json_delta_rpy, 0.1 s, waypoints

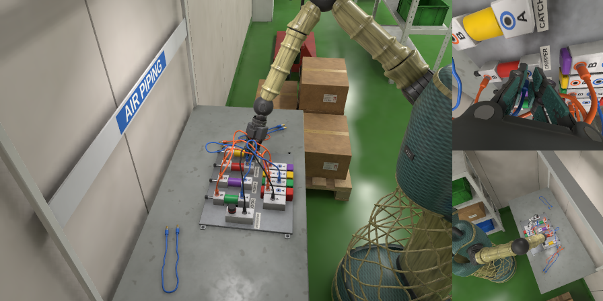R 727 -285 84, 27 30 -91, -74 67 0, 13. Base. Camera 865 861 1078, -2 -77 -64, -100 6 -4

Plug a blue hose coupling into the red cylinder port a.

{"arm": {"position": {"x": 0.0, "y": 0.0, "z": -20.0}, "rotation": {"roll": -0.1, "pitch": -0.1, "yaw": 0.0}, "grip": 0.00}, "base": {"forward": -0.2, "left": 0.0, "turn_left": 0.0}}
